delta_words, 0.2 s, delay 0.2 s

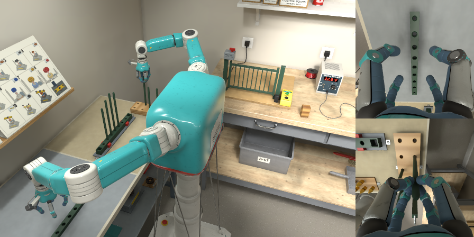R -219 913 1650, -1 100 0, 91 1 41, 9, tips 0 -11 124, 13 0 124, 0 12 124, -10 0 124. L -502 983 753, 1 100 0, -90 1 -44, 68, tips 0 41 123, 41 0 123, 0 -41 123, -41 0 123. Base. Camera 1132, -1 59 81, 100 1 0

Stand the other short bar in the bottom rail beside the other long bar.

R up 29 near 1 close 9t500516489i477500485m500476484r523500484 L right 0 open 1t500500499i500500500m500500500r500500500 B500500500
